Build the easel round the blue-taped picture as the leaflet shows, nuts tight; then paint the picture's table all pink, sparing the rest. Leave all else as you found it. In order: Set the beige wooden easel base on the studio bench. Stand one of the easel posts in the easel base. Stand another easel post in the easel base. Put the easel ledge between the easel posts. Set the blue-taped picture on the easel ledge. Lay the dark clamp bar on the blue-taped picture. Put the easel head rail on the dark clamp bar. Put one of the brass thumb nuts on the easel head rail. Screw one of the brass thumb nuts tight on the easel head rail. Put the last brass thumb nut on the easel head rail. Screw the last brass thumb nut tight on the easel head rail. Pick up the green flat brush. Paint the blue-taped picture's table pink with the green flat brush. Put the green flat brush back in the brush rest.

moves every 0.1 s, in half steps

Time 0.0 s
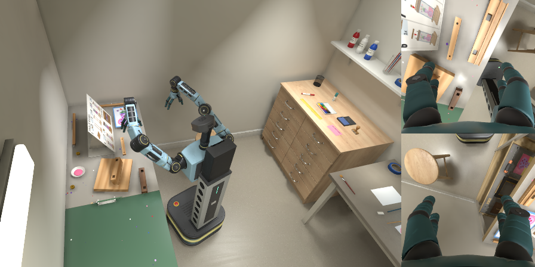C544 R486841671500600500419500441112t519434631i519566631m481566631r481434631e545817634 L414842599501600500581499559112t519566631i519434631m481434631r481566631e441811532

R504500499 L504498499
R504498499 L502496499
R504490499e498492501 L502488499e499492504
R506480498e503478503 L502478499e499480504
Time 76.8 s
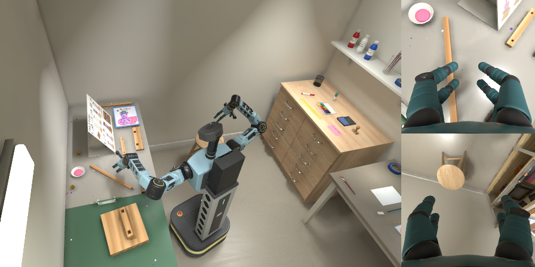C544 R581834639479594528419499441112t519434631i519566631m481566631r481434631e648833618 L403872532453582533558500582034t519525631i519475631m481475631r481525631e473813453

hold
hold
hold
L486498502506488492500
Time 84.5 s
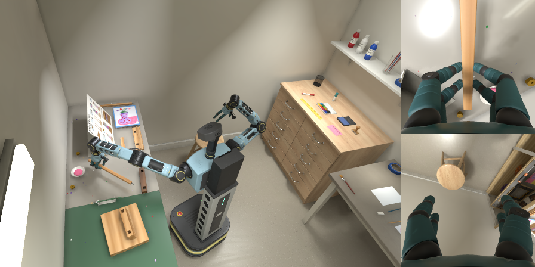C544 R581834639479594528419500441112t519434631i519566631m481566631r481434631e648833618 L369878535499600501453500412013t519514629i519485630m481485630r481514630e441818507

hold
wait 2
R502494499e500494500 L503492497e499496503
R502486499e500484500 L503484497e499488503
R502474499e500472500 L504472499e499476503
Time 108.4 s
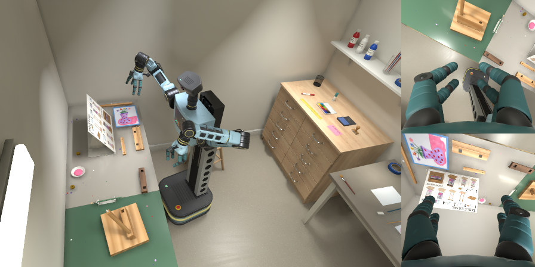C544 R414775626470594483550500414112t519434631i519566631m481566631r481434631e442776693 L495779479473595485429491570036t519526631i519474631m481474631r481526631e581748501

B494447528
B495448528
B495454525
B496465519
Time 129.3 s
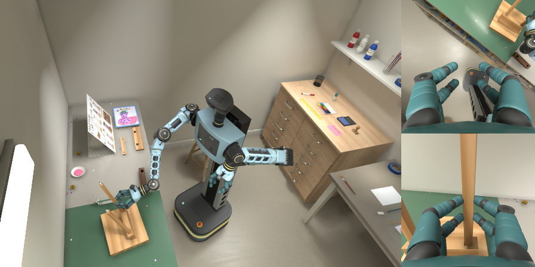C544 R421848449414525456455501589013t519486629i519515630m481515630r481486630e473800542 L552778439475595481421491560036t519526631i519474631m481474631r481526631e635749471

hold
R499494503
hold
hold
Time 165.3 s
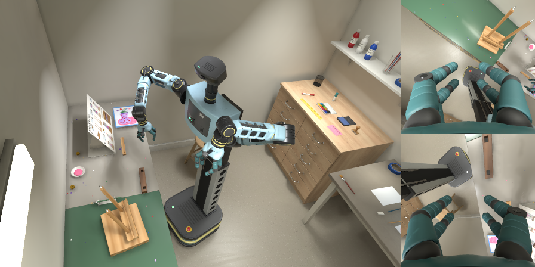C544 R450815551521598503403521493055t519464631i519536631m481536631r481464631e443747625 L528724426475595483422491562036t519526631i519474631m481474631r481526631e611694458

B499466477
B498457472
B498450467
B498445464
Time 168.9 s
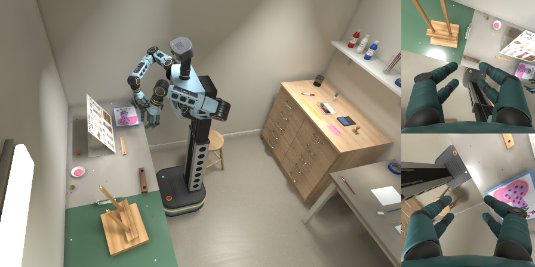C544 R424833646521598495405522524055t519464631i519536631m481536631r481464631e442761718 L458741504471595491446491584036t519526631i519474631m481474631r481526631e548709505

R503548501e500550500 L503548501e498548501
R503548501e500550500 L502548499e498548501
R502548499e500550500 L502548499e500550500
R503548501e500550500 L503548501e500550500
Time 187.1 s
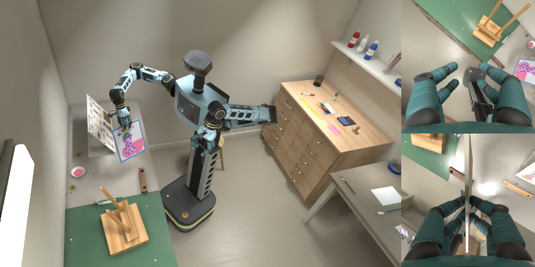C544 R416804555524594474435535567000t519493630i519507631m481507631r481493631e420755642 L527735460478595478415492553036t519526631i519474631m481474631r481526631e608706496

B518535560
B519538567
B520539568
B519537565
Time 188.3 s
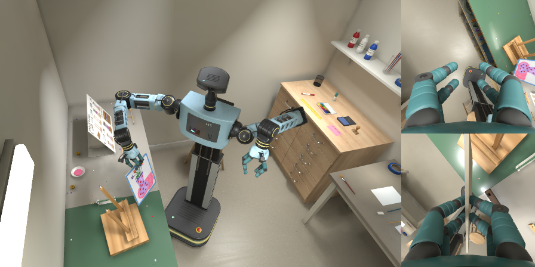C544 R445803479532594485414535537000t519493630i519507631m481507631r481493631e415755559 L585734434488595471402492516036t519526631i519474631m481474631r481526631e645706498

B534515563
B537517568
B537517568
B534515563
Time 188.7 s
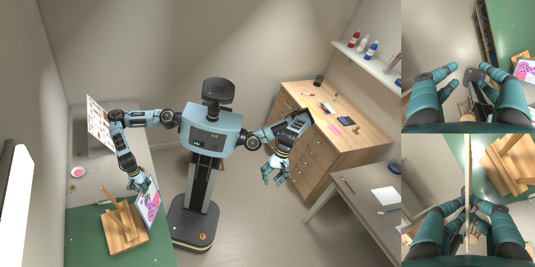C544 R462804441533594493408534520000t519493630i519507631m481507631r481493631e415755517 L608736423493595470400491496036t519526631i519474631m481474631r481526631e652706502

B528513553
B521509540
B513505524
hold
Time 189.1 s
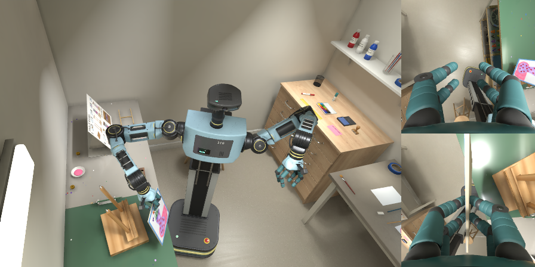C544 R476803422534594497406534508000t519493630i519507631m481507631r481493631e419755491 L623736423496595469402491484036t519526631i519474631m481474631r481526631e657706506

hold
hold
hold
hold
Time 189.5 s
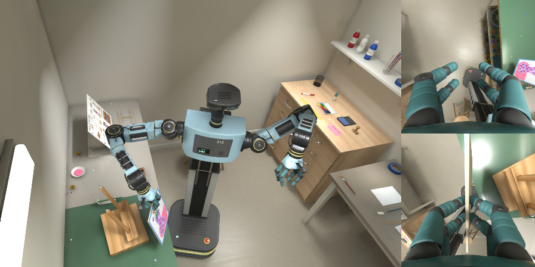C544 R475803423534594496406534508000t519493630i519507631m481507631r481493631e419755491 L622735424497595469402491484036t519526631i519474631m481474631r481526631e656706506

hold
hold
hold
Rt499523486m500461468r500540466
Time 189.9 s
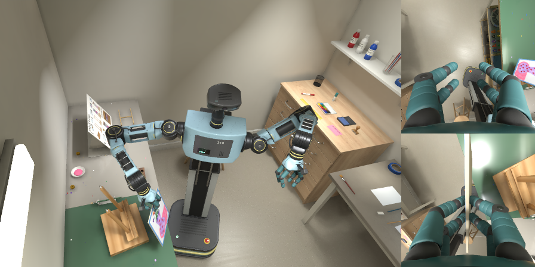C544 R475803422534594497406534508000t519493630i519507631m481507631r481493631e419755491 L622736423497595470402491484036t519526631i519474631m481474631r481526631e656706506

hold
hold
hold
R479490499500496500500
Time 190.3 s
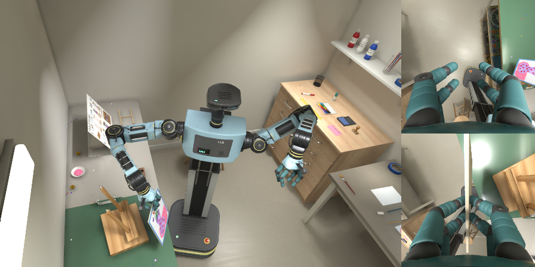C544 R475803422534594497406534508000t518493630i519507631m481507631r481493631e419755491 L622735423497595469402491484036t519526631i519474631m481474631r481526631e656706505

R453480498499490503500
R424474506499480504500
R406476516498472507500
R397480525498464507500
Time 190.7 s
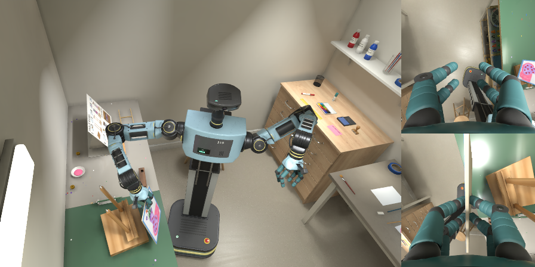C544 R464800422532595500405532498000t518493630i519507631m481507631r481493631e418753494 L622736423497595469402491484036t519526631i519474631m481474631r481526631e656706506

R395486532500462506500
R396492536500460506500
R396498536500460506500
R392504531500460506500
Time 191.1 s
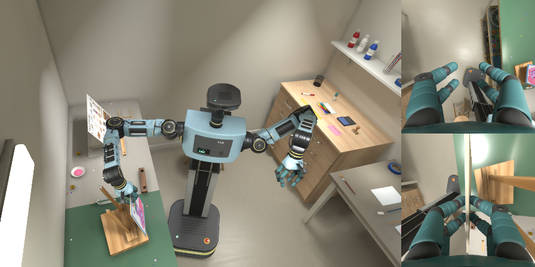C544 R444798428528596506408529475000t518493630i519507631m481507631r481493631e418749501 L622735423497595469402491484036t519526631i519474631m481474631r481526631e656706505

R392508525502464506500
R410508515501470504500
R433508507501480504500
R463504502501488502500
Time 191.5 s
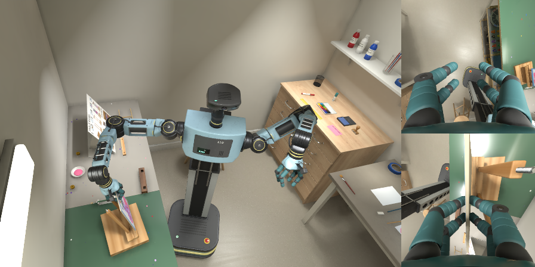C544 R428800431525596511413528458000t518493630i519507631m481507631r481493631e417749501 L622735423497595469402491484036t519526631i519474631m481474631r481526631e656706505

hold
R499498503501498502500
hold
hold
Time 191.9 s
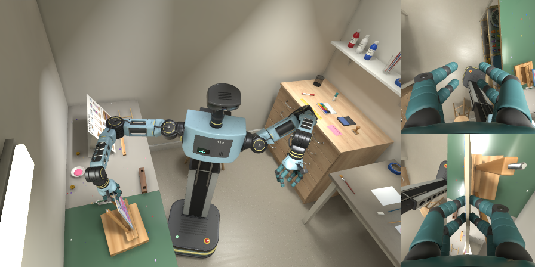C544 R426800431524596512414527456000t518493630i519507631m481507631r481493631e418749501 L622735423497595469402491484036t519526631i519474631m481474631r481526631e656706506

R498504501
R491508499501500502500
R486514496499502503500
R482518497499502504500
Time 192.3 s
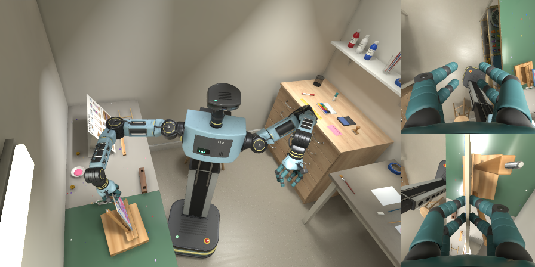C544 R424802431523596512414526457000t518493630i519507631m481507631r481493631e418750500 L622735423497595469402491484036t519526631i519474631m481474631r481526631e656706505

R482520497
R482522497499500503500
R489524499
R496526501
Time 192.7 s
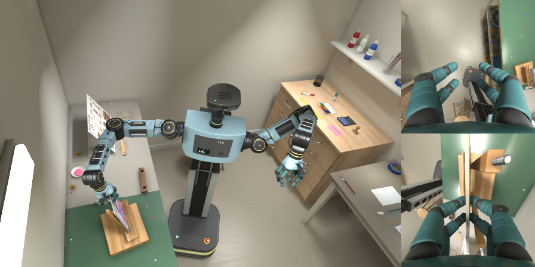C544 R421806430522597512413525457000t518493630i519507631m481507631r481493631e418751499 L622735423497595469402491484036t519526631i519474631m481474631r481526631e656706506

R501524502500500500500
R503518503
hold
hold
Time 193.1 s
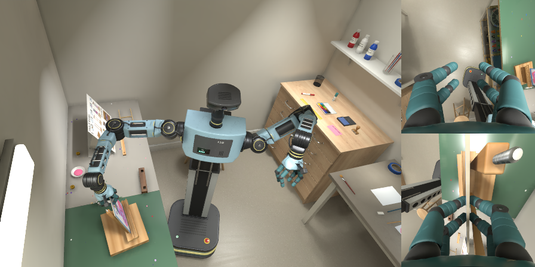C544 R421810430522597512413525457000t518493630i519507631m481507631r481493631e418751499 L622735423497595469402491484036t519526631i519474631m481474631r481526631e656706506

hold
R503498501
R503502501
R503506501
R503508503
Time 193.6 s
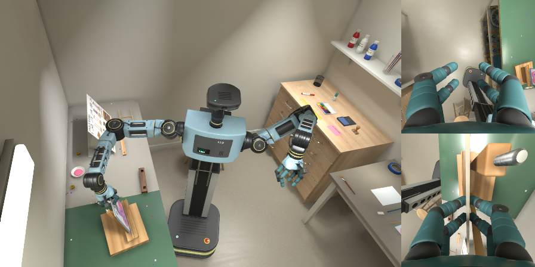C544 R421811430522597512413525457000t518493630i519507631m481507631r481493631e418752499 L622735423497595469402491484036t519526631i519474631m481474631r481526631e656706506

R503508503499500498500
R504508505
R503508503t501523487i500463471
R505508503
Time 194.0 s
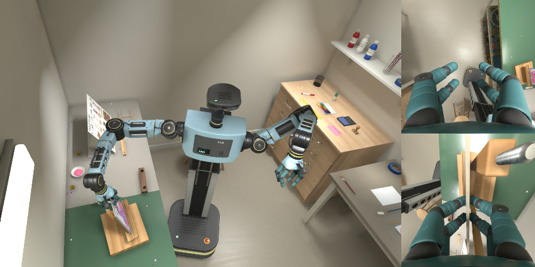C544 R421812430523597512413526457000t519493630i519507631m481507631r481493631e418752499 L622735423497595469402491484036t519526631i519474631m481474631r481526631e656706506

R501498502
R501498502
hold
hold
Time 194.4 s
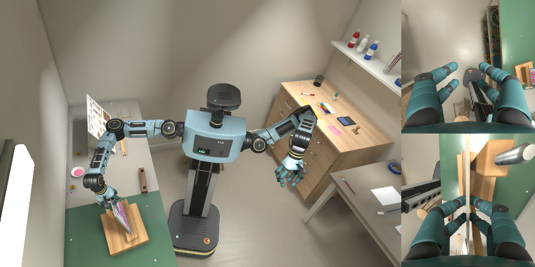C544 R421812430523597512414526457000t519493630i519507631m481507631r481493631e418752499 L622736423497595469402491484036t519526631i519474631m481474631r481526631e656706505

hold
hold
Rt500519490i500468478m500466476r500534474
Rt500507497i500487494m500486493r500515493
Rt500499500i500501500m500501500r500499500
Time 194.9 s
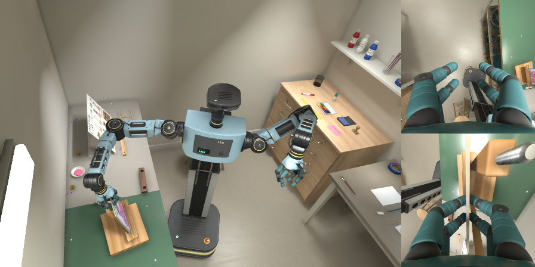C544 R421812430523597512414526457000t519493630i519508631m481507631r481493631e418752499 L622735423497595469402491484036t519526631i519474631m481474631r481526631e656706506

Rt500497500i500503500m500503500r500497500
Rt500495500i500504500m500504500r500495500
R503500503t500484500i500515499m500517499r500483499
Rt500472500i500527499m500529498r500472499
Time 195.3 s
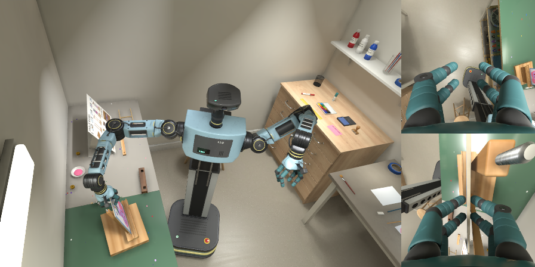C544 R421812430523597512414526457011t519486630i519514631m481514632r481486631e418752499 L622735423497595469402491484036t519526631i519474631m481474631r481526631e656706505

Rt500477501i500524500m500524500r500476500
Rr500485500
Ri500506500
Ri500502500m500502500
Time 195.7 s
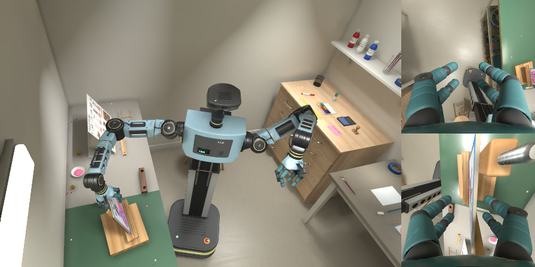C544 R421812430523597512414526457057t519463631i519536631m481537632r481463631e418752499 L622735423497595469402491484036t519526631i519474631m481474631r481526631e656706505

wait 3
R500496500
R491474497
R478450490
R474424490
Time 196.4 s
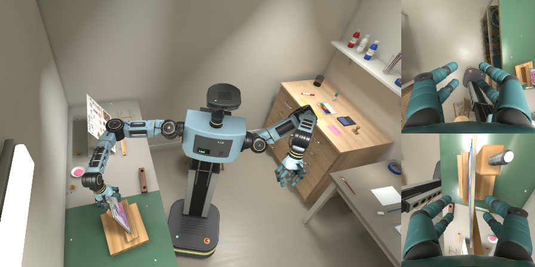C544 R420808429523597512414526457057t519463631i519536631m481537631r481463631e418752498 L622735423497595469402491484036t519526631i519474631m481474631r481526631e656706505

R476416491
R485436494
R493466498
hold
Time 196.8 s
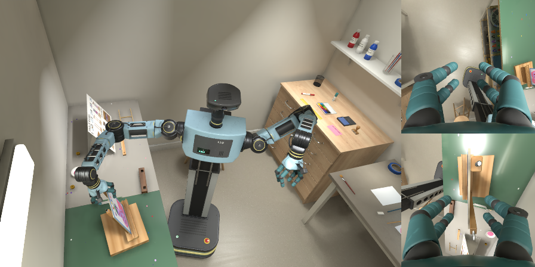C544 R416797427523597512414526457057t519463631i519537631m481537631r481463631e418751496 L622735423497595469402491484036t519526631i519474631m481474631r481526631e656706506

hold
hold
R526488517t500501500i500499500m500499500r500501500
R555480533
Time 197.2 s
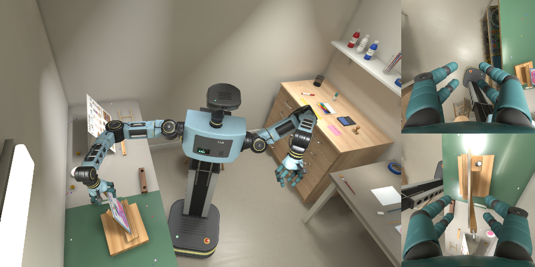C544 R417796428523597512414526457057t519463631i519536631m481537631r481463631e418751496 L622735423497595469402491484036t519526631i519474631m481474631r481526631e656706506

R586490556
R602516574
R601552583
R588582583501498497500
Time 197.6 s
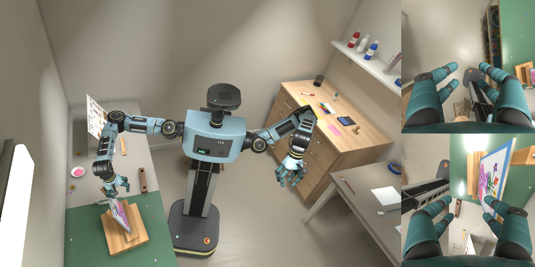C544 R433799439521597511413524457056t519464631i519536631m481537631r481464631e418744509 L622735423497595469402491484036t519526631i519474631m481474631r481526631e656706506

R569596576496480495500
R552598569490458495500
R539590561484440495500
R529582556482430495500
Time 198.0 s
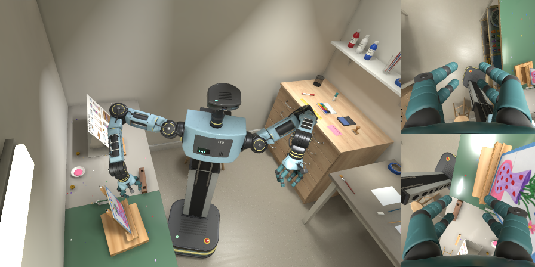C544 R443816451521597511425523439056t519464631i519536631m481537631r481464631e419739517 L622735423497595469402491484036t519526631i519474631m481474631r481526631e656706505

R524574553482426497500e504494520
R519568551482426497500
R516564549482426497500
R514564548483426499500
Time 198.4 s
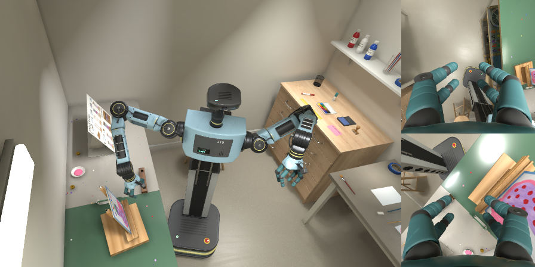C544 R447829460518598509461516409056t519464631i519536631m481536631r481464631e420738519 L622735423497595469402491484036t519526631i519474631m481474631r481526631e656706505

R512562549484424501500
R512560549485424501500
R510558549485424501500
R508558552487424500500
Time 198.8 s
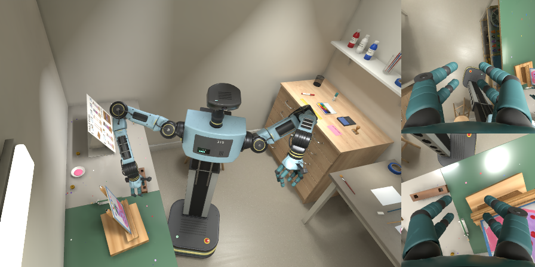C544 R448840468514599507507506400056t519464631i519536631m481536631r481464631e420737519 L622735423497595469402491484036t519526631i519474631m481474631r481526631e656706505

R507556553487424500500
R505554555488424502500
R504554558488426502500
R503552560490426503500
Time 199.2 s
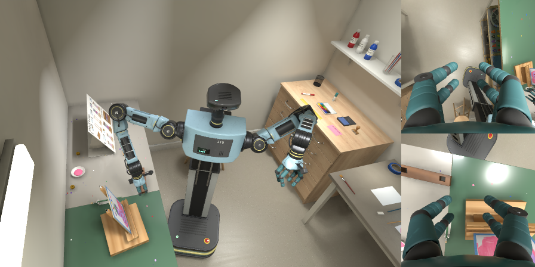C544 R449851478510599505552499414056t519464631i519536631m481536631r481464631e420737518 L622735423497595469402491484036t519526631i519474631m481474631r481526631e656706505

R500552563490424503500
R498550566490424503500
R498550570490424503500
R498548577493424504500
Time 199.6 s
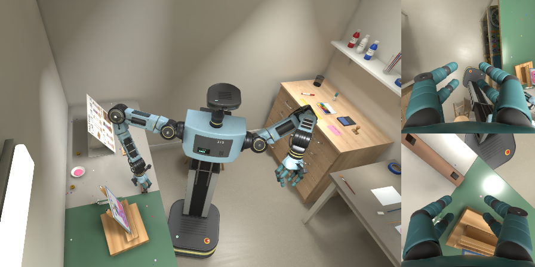C544 R449860489507600503585496448056t519464631i519536631m481536631r481464631e419739516 L622735423497595469402491484036t519526631i519474631m481474631r481526631e656706505

R496546583493424504500
R494544590494424506500
R489542602494424506500
R487540609496426506500
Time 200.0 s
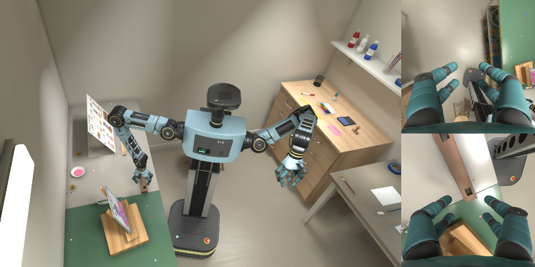C544 R447869505503600501600498493056t519464631i519536631m481536631r481464631e419743515 L622735423497595469402491484036t519526631i519474631m481474631r481526631e656706505

R489530600497438505500
R491520581499456504500
R495510548499474503500
hold
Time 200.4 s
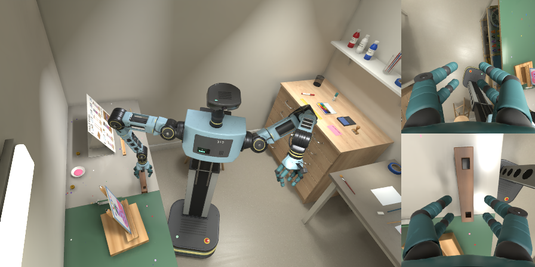C544 R445873520500600500597500524056t519464631i519536631m481536631r481464631e418747514 L622735423497595469402491484036t519526631i519474631m481474631r481526631e656706505

hold
hold
hold
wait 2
R501514502
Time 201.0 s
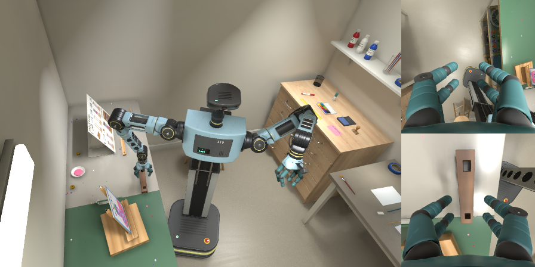C544 R445873521500600500597500525056t519464631i519536631m481536631r481464631e418747514 L622735423497595469402491484036t519526631i519474631m481474631r481526631e656706505

R498528501
R496544501
R496554499
R498562501502500499500
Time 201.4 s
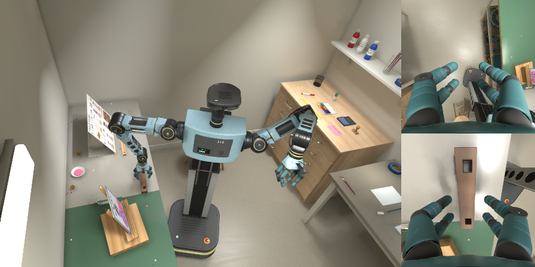C544 R445880521500600500597500525056t519464631i519536631m481536631r481464631e418754512 L622735423497595469402491484036t519526631i519474631m481474631r481526631e656706505

R500562500
R501550502
R501536502
R501520502
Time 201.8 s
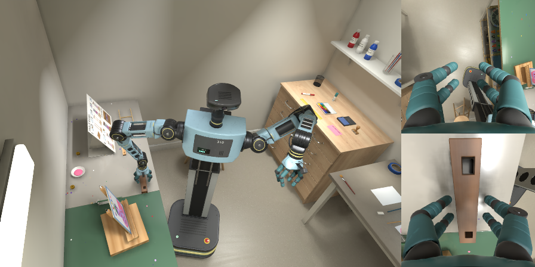C544 R444890521501600500597499525056t519464631i519536631m481536631r481464631e419763508 L622735423497595469402491484036t519526631i519474631m481474631r481526631e656706505

hold
hold
hold
Rt500506500i500494500m500494500r500506500
Rt500512500i500488500m500488500r500512500
